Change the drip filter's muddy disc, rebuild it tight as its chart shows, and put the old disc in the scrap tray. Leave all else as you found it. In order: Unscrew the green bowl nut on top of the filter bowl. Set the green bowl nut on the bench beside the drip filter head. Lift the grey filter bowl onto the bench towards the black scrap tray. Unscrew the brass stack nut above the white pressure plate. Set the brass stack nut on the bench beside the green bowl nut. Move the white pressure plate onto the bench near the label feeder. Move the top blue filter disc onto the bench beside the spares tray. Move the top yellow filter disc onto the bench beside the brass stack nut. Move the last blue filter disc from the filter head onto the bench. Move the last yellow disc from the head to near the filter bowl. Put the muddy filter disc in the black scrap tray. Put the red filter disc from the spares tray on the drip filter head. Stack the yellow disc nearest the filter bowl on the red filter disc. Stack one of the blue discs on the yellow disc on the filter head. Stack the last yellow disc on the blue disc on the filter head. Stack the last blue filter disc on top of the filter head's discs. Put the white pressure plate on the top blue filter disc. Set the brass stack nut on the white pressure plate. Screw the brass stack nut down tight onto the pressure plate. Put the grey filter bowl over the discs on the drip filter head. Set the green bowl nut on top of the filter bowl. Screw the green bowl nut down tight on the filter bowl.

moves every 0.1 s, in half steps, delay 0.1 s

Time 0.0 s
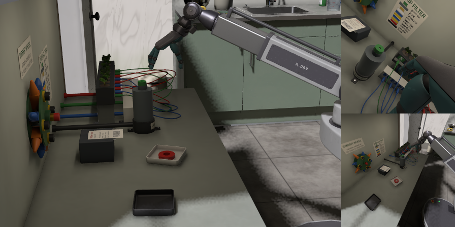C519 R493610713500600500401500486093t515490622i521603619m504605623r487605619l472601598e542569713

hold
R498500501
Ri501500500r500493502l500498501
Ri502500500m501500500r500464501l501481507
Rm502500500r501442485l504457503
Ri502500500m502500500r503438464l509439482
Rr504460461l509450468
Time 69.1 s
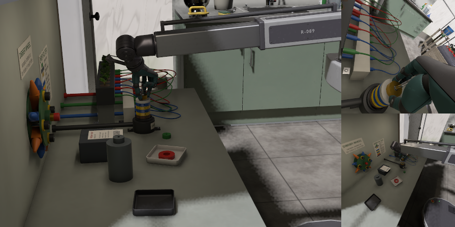C519 R472630687500600500552500586023t513527622i524566623m506565622r492529571l484530561e486578663

Rt506527489r500499496l500500498
R499500503500488500500
R497500504500468500500r500500496l500501498
R496500502498440501500
R496500502498412501500
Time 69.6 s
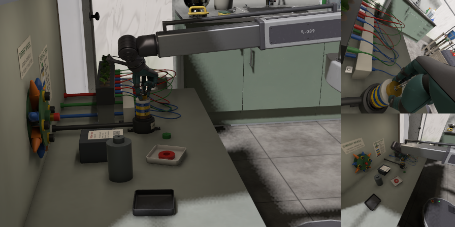C519 R472630687500600500542500591023t514527622i524566623m506565622r492528567l483530558e488578662

R496500502500396500500r500500497
R496500502500392500500
R496500500498392501500
R497500499499392503500
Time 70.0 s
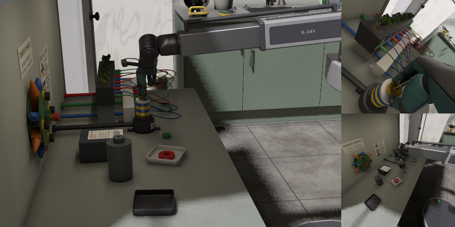C519 R472630687501600500472500596023t514527622i524566623m506564622r492529565l483531557e508578664

R496500497499392503500
R496500497498392501500
R498500496498392501500
R498500496499394503500
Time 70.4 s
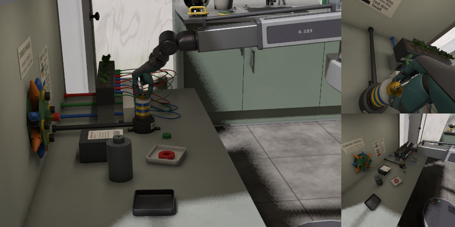C519 R472630687501600500411501545023t514527622i524567623m506565622r492529565l483531557e522577677

R498500496498394501500
R500500496497392499500
R500500496498390501500
R502500495498390501500
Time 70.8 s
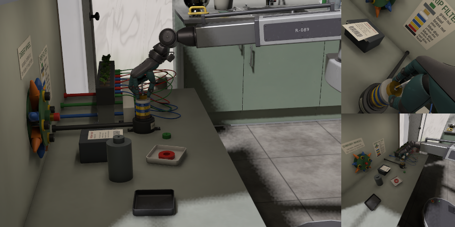C519 R471630687500600501409500458023t514527622i524567623m506565622r492529565l483531557e518577700

R503500496499392498500
R503500496499390498500
R503500496499396498500t503514496i499491498m500494498r500500499
R504500498499404498500t500501500i500501500m500501500r500500501
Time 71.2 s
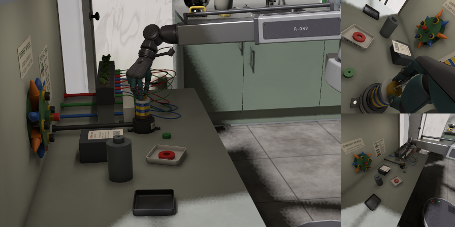C519 R471630687499600500459500409023t514527622i524566623m506565622r492529565l483531557e504578708

R504498498501438497500t500499500r499500500
R502498499501490497500i500501500m500501500r500500499
R502500499499542498500i500501500m500501500r500500499
R501500502499582498500t500500499i500502500
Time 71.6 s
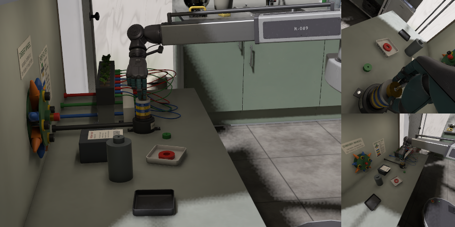C519 R472629686499600500500500400028t513524622i524568623m506566623r492529565l483531557e493578709

R501500502502604499500t501497500i500505500m500505500r500500501
R500500500500610500500t502495500i500508500m500508500r500500504l500500502
R500500500501610502500t502496500i500505499m500508499r500499506l499500509
R499500503501610502500t501499500m500504500r499502508l499500506
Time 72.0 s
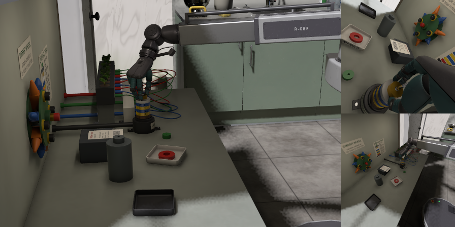C519 R472630686501600500436500423035t514522622i524572623m506572623r492529567l483531558e510578706

R498500501501610502500m500500501r499501505l500500507
R500500500503608501500m500498500r499501503l500501506
R499500498503608501500r500502504l500502506
R497500499503610501500r500501503l500502504
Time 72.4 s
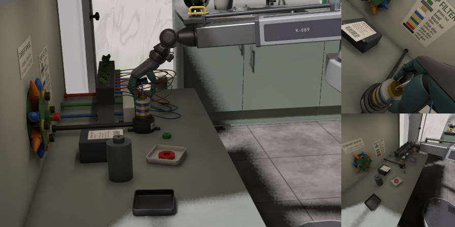C519 R472630687501600499400501493039t515520622i524575622m506575623r491530574l482531566e523577690

R497500499503608501500r500501502
R498498501503610501500l500500502
R496498502503610501500
R496500502504610500500l500500501
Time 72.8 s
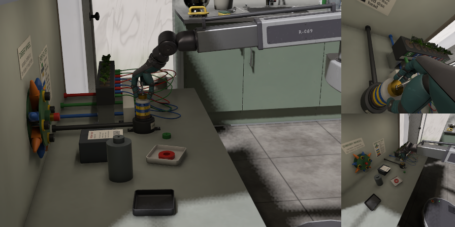C519 R472630687501600498426502567039t515520622i524575622m506574623r491531578l482532570e520577672

R498500501504608500500
R498500501502610499500
R497500499502608499500t500503500i500499500m500497500
R496498502501604497500t500507500i500495500m500494500
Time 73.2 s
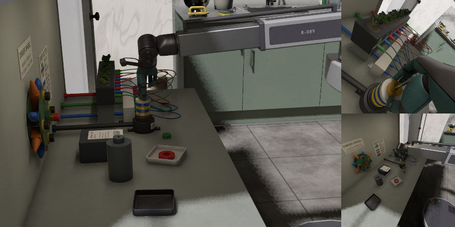C519 R472630687499600499498501600039t515520622i524575622m506574623r491531578l482532570e502578662

R496498502501580497500t500510500i500492500m500491500
R498498501501538497500t500510500i500490500
R498498501502510499500t500498500i500492500m500499500
Rt502509497i499499500m500496498r500500498l501500499
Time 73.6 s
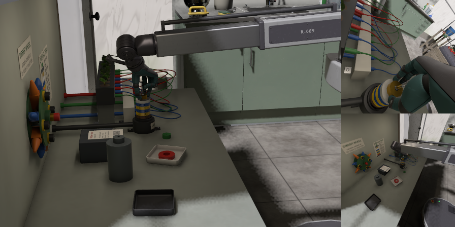C519 R472630687500600500551500586027t514526623i524568623m506567623r491531578l482532570e486578663

R498500501t503520492i498495498m500492496r500499496l501499497
R498500501500488500500t503525491i498494498m500490496l502499496
R499500503500468500500t503522492i499492498r500499496l502499496
R499500503500440500500t503523491i499490498m499489496r500499496l502500496
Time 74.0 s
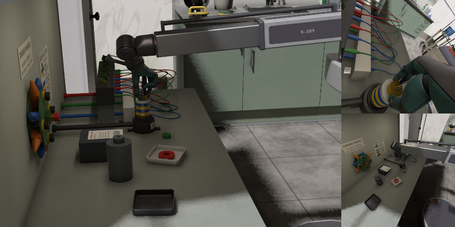C519 R472630687500600500548500587025t515527621i523569623m506567622r492530575l482531567e487578663

R499500503500414500500t503525491i499489498m499488496r500499496l501500496
R499498503500398500500r500499496l501499496
R498498501500394500500r500499496l501499496
R498500501499392503500r500499496l501500496
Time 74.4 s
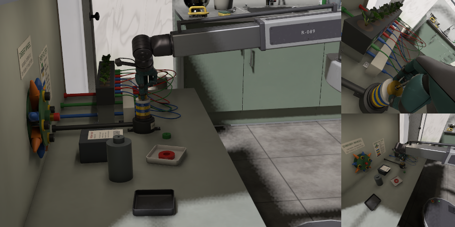C519 R472630687501600500482500598024t514528622i523569623m505566622r492529571l483530562e507578663

R498500501499392503500r500499496
R498500501498392501500r500499496
R497500499498392501500r500500496l500501498
R497500499499392503500
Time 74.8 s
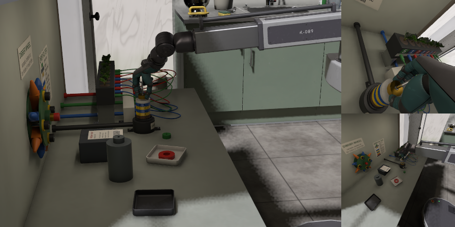C519 R472630687501600500422501563024t514528621i524569623m505566622r492528568l484531558e520577673

R497500499499392503500
R497500499498392501500r500500497
R499500498500392500500
R499500498498392501500
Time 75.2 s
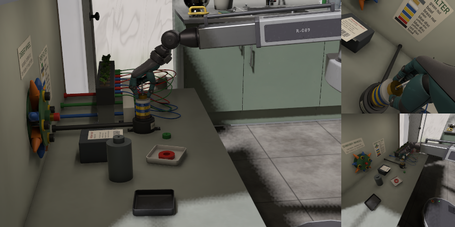C519 R472630687500600500401501487024t514528621i524569623m505566622r492528565l483531556e523577691

R498500496497390499500
R498498496497390499500
R501498497500390500500
R501500497500396500500t502512496i499494499m500494498r500500499
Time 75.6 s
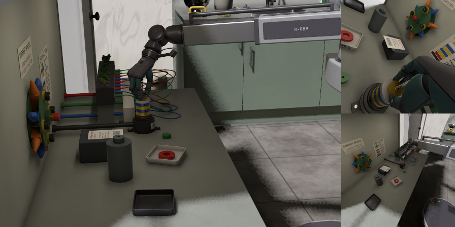C519 R472630687500600500450500414024t514528622i523569623m505566622r492528564l483531556e504578708

R501500497499406498500t501500500i500501500m500501500r500500501
R501498497499440498500t500499500r499500500
R502498499499492498500r500500499
R502500499501542497500t500501500i500501500m500501500r500500499
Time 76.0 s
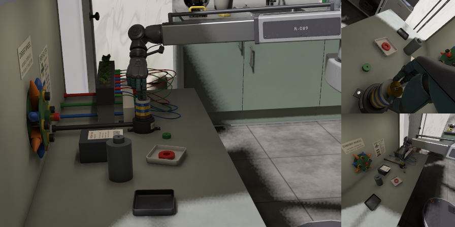C519 R472629687499600500502500400029t514525622i523570623m505568623r492528565l483531556e493578710

R500500500502582499500t500501500i500502500m500501500
R500500500500602500500t501497499i500505500m500505500r500500501l500500501
R500500500500610500500t502495499i500505500m501505500r500501506l499500502
R498500501501610502500i500503500m501505500l499500507
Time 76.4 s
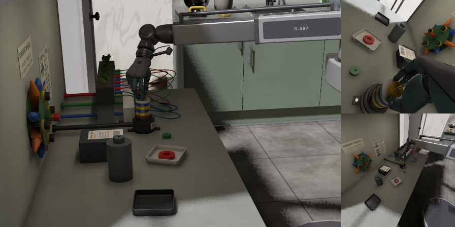C519 R472630687501600500454500411032t513524622i523572623m505569623r492528565l483531556e505578708

R498500501501610502500t501498500r499502510l499500510
R500500500501610502500r499502508l500501508
R500500500503612501500l500501506
R498498501503610501500l500501505
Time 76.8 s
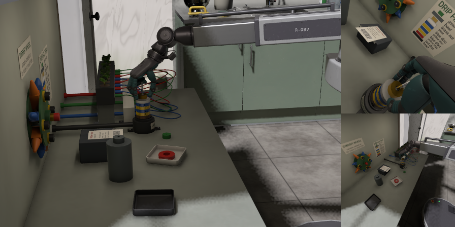C519 R472630687502600499404501473039t515520621i523575623m506574623r492530575l482531565e521577695

R497498499504608503500r500501501
R497498499504608503500
R498500501504610503500l500500502
R496500502503610501500
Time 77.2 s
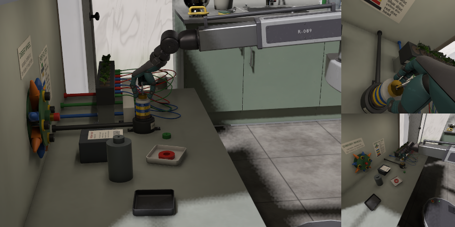C519 R472630687501600499420502559039t515520621i523575623m506574623r491531578l482532570e520577672

R496498502503610501500
R498498501504610498500
R498500501504608498500
R497500499502608499500t500503500i500497500m500497500
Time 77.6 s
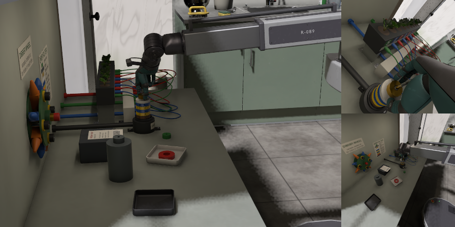C519 R472630687500600499478501598039t515520621i523575623m506574623r491532578l482532570e507577663

R498498501502604499500t500506500i500494500m500494500
R498498501502580499500t500509500i500491500m500491500
R496498502502538499500i500492500
Rt501505499i500499500m500500499r500499498l501500499
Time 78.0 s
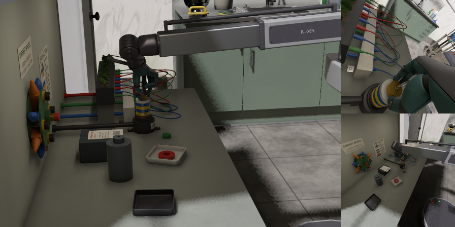C519 R472630687499600500548500588030t514524622i523569623m506569623r491532578l482532570e487578663

Rt503514495i499496498m500496497r500499496l501500497
Rt505524490i498491497m500491495l502499496
R499500503500488500500t505524491i498489497r500499496l502499496
R499498503500468500500t504525491i499487497m500489496r500499496l502499496
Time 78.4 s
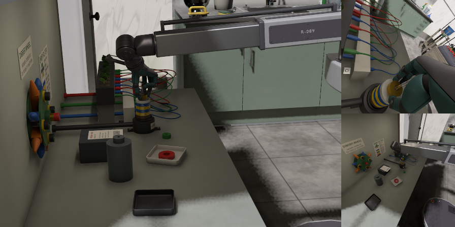C519 R472630686500600500550500586026t514527621i523568622m506567621r492531575l483531567e487578662

R499498503500440500500m500489497r500499496l501499496
R497498504500414500500r500499496l501499496
R497498504498398501500r500499496l501499496
R497500504499392503500r500499496l501500497
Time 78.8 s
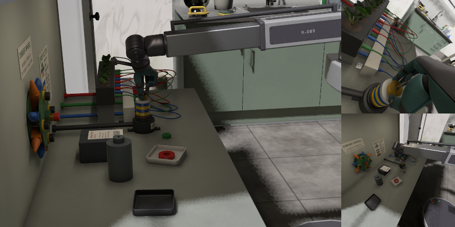C519 R472630687501600500512500599025t514527621i524567622m506566622r492530572l484530562e497578661

R498500501501392502500r500499496
R498500501501392502500t504526490r500499496l500501499
R497500499498392501500
R497500499498392501500r500500496l500501499
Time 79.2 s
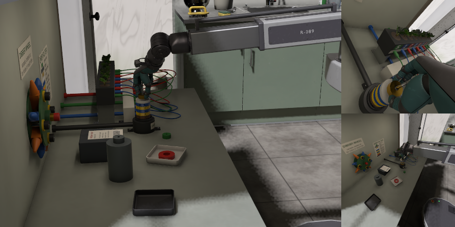C519 R472630687501600500436500577025t514526621i524567622m506566622r492528568l484530559e517577669

R497500499498394501500
R499500498498392501500
R499500498498392501500
R499500498498392501500r500500497l501500500
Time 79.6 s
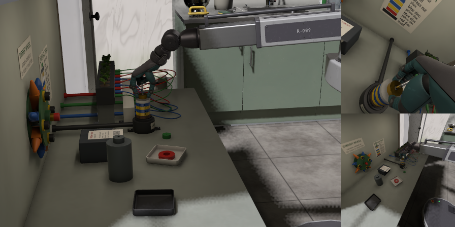C519 R472630687501600501400501497025t515527621i524567622m506566622r492528566l483531557e523577691

R498500496498390501500
R500500496498390501500
R501498497497392499500
R501498497497392499500
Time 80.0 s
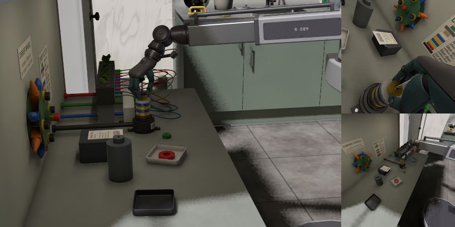C519 R472629687500600501426500432025t514527621i524567622m506567622r492528565l484531557e514577703

R501500497499396498500t502513496i499494499m500494498r500500499
R501498497500404500500t501500500i500501500m500500499r500500501l500500501
R501498497499440498500t500499500m500501500r499500500l500500501
R502500499499492498500i500501500m500501500r500500499l500500499
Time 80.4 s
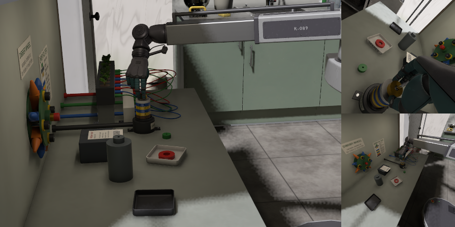C519 R472629687499600500494500400026t514525621i524567622m506567622r492528565l484531557e494578710

R502500499502542499500t499501499i500501500m500501500r500500499l500500499
R500500500502582499500t500500499i500502500m500502500
R500500500500604500500t501497499i500504500m500504500l500500501
R500500500500608500500i500503500
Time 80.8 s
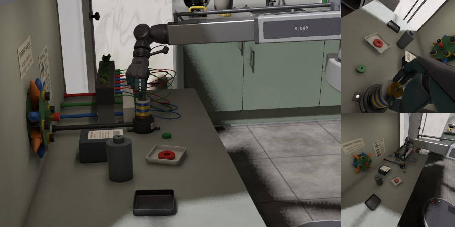C519 R472629687500600500462500407030t514524621i524569622m506569622r492528565l483531556e505578708

R500500500500610500500i500501500
R499500503501610502500t500499501i500501500m500502500r500500503l500500502
R499498503503610501500i500502500r499502509l500500509
R500498500503610501500m500502500l500500507
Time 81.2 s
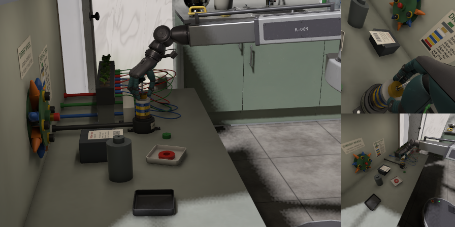C519 R472629687501600499411501454036t514521621i524571622m506572622r492528565l483531557e518577699

R497500499504608503500t501500501m500501501r499501505l500501509
R497500499504608503500r500501503
R497498499504610503500r500501503l500501505
R498498501503610501500i499501501r500501503l500501505
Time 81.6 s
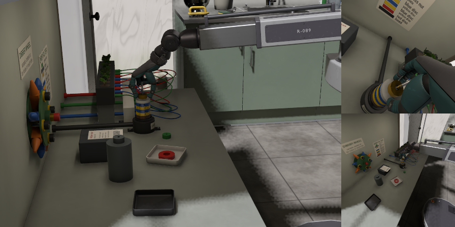C519 R472630687501600499405502532038t515520622i524573622m506574623r491530574l483531566e523577681

R498498501503610501500r500501502l500501502
R498500501504610500500l500501502
R496500502504608500500
R496498502502608499500
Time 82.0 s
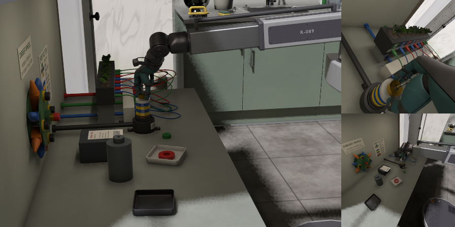C519 R472630687500600499468501595039t515520622i523575623m506574623r492532578l482532569e507577663

R497498499502608499500t500504500i500492500m500496500
R498498501502606499500t500508500i500490500m500492500l500500501
R498498501501580497500t500511500i500490500m500492500
R498498501501538497500t500505500i500495500m500494500
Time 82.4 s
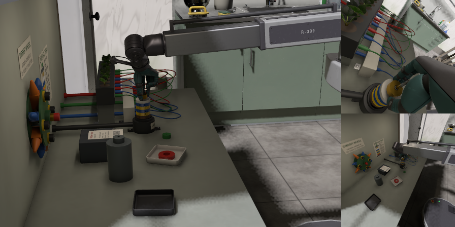C519 R472629687499600499536501593031t515524622i523569624m506570623r492532578l482532570e491578662

Rt501502499i500494499m500499499
Rt502512496i499490498m500495498r500499498l501500499
Rt503522492i498485497m500490496r500499496l501499497
R498500501500490500500t504529489i497482496m500487495l502499496
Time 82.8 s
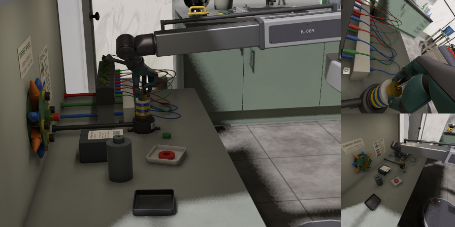C519 R472629687500600500551500586025t514526622i524567623m506566623r492531578l482532570e486578663

R496500502500468500500r500499496l502499496
R496500502500440500500i497482495m499488495r500499496l502500496
R498500501500414500500t506529488r500499496l501499496
R497500499499398503500r500499496l501499496
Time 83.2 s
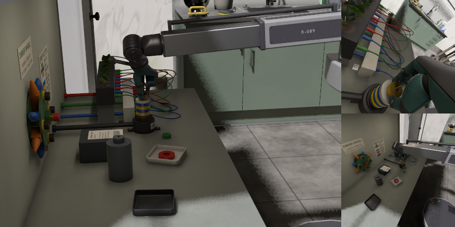C519 R472629687501600500522500598024t513526622i524566623m506565622r492530573l484531564e492578662

R497500499499392503500r500499496l500499496
R498498501501392502500t506528489i498481495r500499496
R497500499500392500500r500499496
R497500499498392501500r500499496l501501498
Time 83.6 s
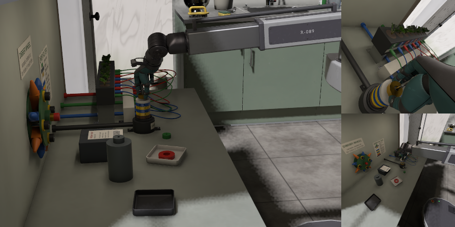C519 R472629687501600500444500583023t514527622i524566623m505565622r492529569l483530560e512577666

R499500498498392501500
R499500498499392503500t507528489r500500496l500501499
R499500498498392501500
R499500498498392501500
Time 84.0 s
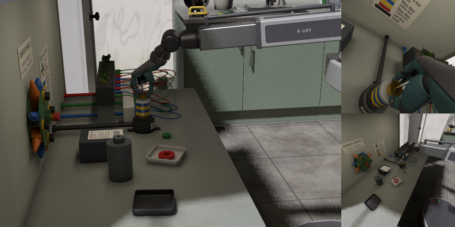C519 R472629687501600501402500517023t514527622i525567623m505565622r492528566l483531557e524577681

R501500497498392501500
R501498497498390501500
R501498497497390499500i496479495r500501498l501500500
R503498496499390498500
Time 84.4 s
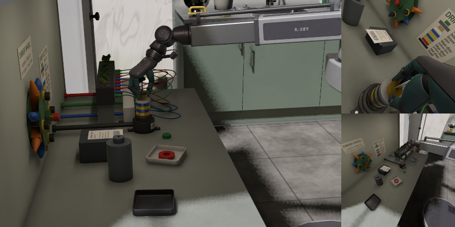C519 R471629687500600501419500441023t514527622i525567623m505564622r492528565l483531557e518577700

R503498496499392498500
R504498498499398498500t504515495i499490498m500494498r500500499
R504498500499404498500t501501500i501501500m500501500r500500501l500500501
R503498501499438498500t501500500i501502500
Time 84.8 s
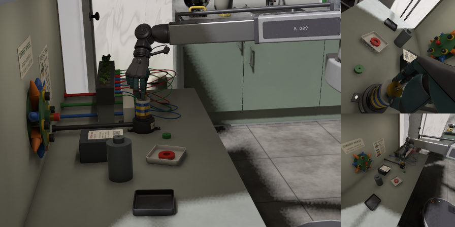C519 R471629686499600500485500401024t513526622i524566623m505564622r493529564l483531557e499577709

R503498501499492498500m500501500
R503500501500544500500t501500500i500501500m500501500
R501500502502582499500i500502500m500501500
R498500501502602499500t501497500i500505500m500505500
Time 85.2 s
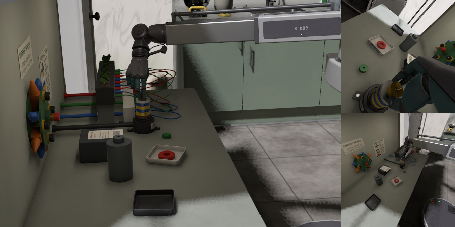C519 R472629687500600500481500402028t513524623i525568624m505567623r493529565l483531557e496577710

R498500501500610500500t502494499i499508499m501509499r499500503l500499505
R500500500501612502500t501495499i499506499m501509499l500501509
R500500500501610502500t501498499i499503499m501504500r499501509l500501506
R498500501501610502500t500501500m500499501l500501504
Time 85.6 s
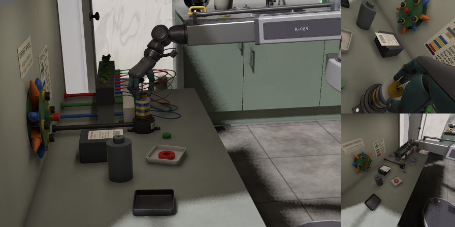C519 R472629687501600500416501445041t515519622i524575623m506576622r492529569l483530562e515577702

R498498501501610502500i500499500r499502506l500502507
R498498501502610504500r500502504
R497498499504610503500l500501502
R497498499503608501500l500500502
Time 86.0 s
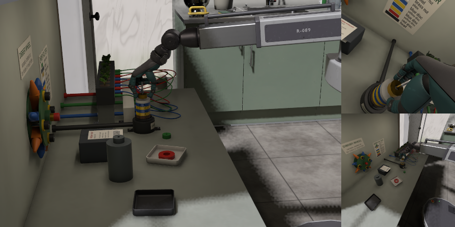C519 R472629687501600499403502523039t515520622i524575623m506574623r491531577l482532569e524577685

R497498499503610501500l500500502
R496500502504610503500
R496498502504610500500
R497498499503610501500
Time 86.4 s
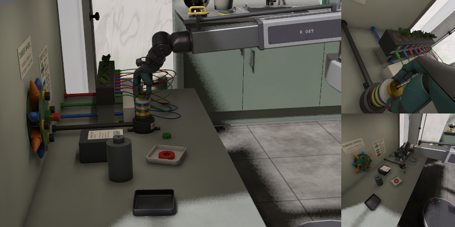C519 R472629687500600499459501591039t515520622i524574623m506574623r492532578l482532570e511577665

R497500499503608501500
R497500499502606499500t500503500i500498500m500496500
R496498502501604497500t500507500i500494500m500492500
R496498502502580499500t500510500i500491500m500489500
